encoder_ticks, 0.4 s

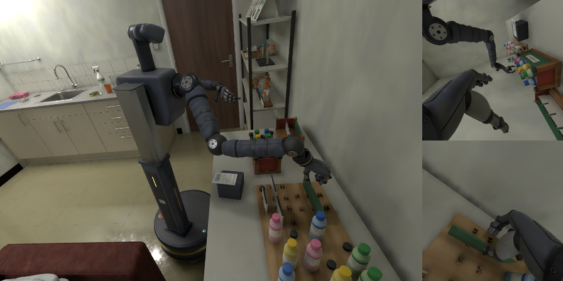R joints -43 33 97 67 53 -66 -21, -61 -819 927, 1 0 -100, 37 -93 0, 28, tips 15 25 125, 24 68 125, 6 68 125, -10 41 66, -22 40 59. L joints 74 -13 -95 54 -14 59 11, 386 -332 1074, -4 -96 -28, 98 1 -18, 96, tips 15 12 123, 21 -106 124, 4 -106 125, -13 -107 122, -28 -104 102. Torso joints 773. Base. Camera -756 -765 1572, 73 42 -54, 42 -90 -13
1563,2419,3146,2810,2649,1294,1809,28,15,25,125,24,68,125,6,68,125,-10,41,66,-22,40,59,2887,1897,968,2665,1889,2719,2170,96,15,12,123,21,-106,124,4,-106,125,-13,-107,122,-28,-104,102,773,0,0,2048

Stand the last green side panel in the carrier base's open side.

1564,2422,3147,2762,2661,1319,1761,29,15,25,125,24,68,125,6,68,125,-10,41,66,-22,40,59,2887,1898,968,2667,1889,2718,2170,96,15,12,123,21,-106,124,4,-106,125,-13,-107,122,-28,-104,102,773,0,0,2048
